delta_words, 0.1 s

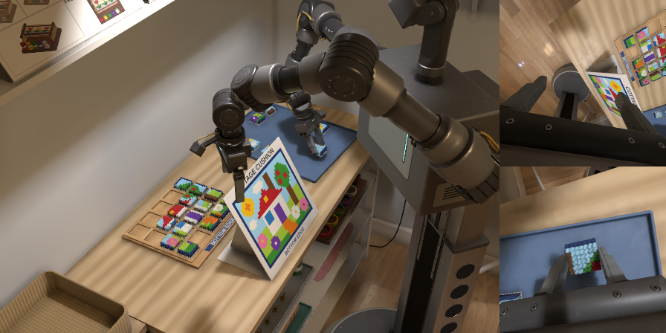R 213 1271 1746, 36 90 -23, -52 -1 -85, 49. L -68 895 1089, 0 100 0, -29 0 96, 110. Base. Camera 1330, -2 61 79, 100 3 0

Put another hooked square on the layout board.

R left 33 up 11 near 14 tipnear 2 ccw 10 tipleft 5 close 10 L right 0 B500500500
